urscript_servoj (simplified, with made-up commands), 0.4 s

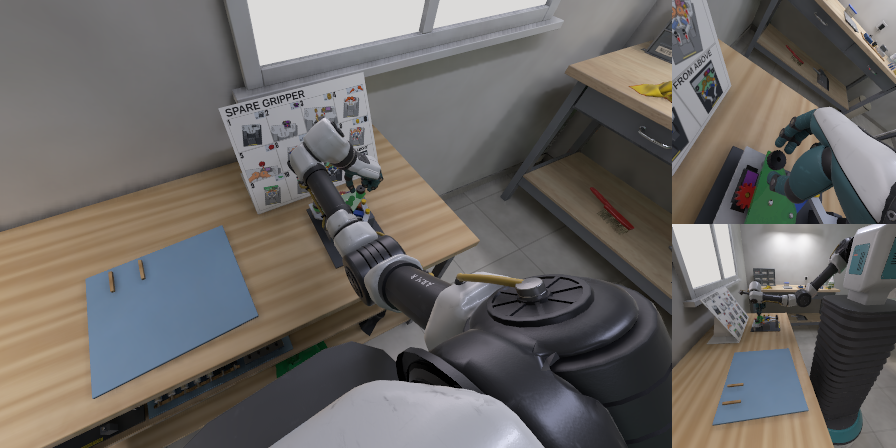R joints 36 8 63 -31 -102 93, 513 -404 891, 0 1 -100, -23 -97 -1, 32, tips 16 23 124, 24 70 125, 6 69 125, -10 41 61, -21 39 56. Torso joints 400. Base. Head -31 53. Camera 61 -42 1493, 51 -31 -80, -52 -85 0
servoj([0.6214, 0.1353, 1.0910, -0.5355, -1.7792, 1.6241])
rq_move(171)
set_thumb([0.016, 0.023, 0.124])
set_index([0.024, 0.070, 0.125])
set_middle([0.006, 0.069, 0.125])
set_ring([-0.010, 0.041, 0.061])
set_little([-0.021, 0.039, 0.056])
set_torso([0.400])
set_base([0.000, 0.000, 0.0000])
set_head([-0.5478, 0.9221])

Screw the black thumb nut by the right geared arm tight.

servoj([0.3371, 0.2688, 1.5435, -0.2041, -1.4283, 0.8055])
rq_move(173)
set_thumb([0.015, 0.024, 0.124])
set_index([0.023, 0.070, 0.125])
set_ring([-0.010, 0.041, 0.065])
set_little([-0.021, 0.039, 0.058])
set_base([0.000, 0.000, 0.0004])
set_head([-0.5466, 0.9219])
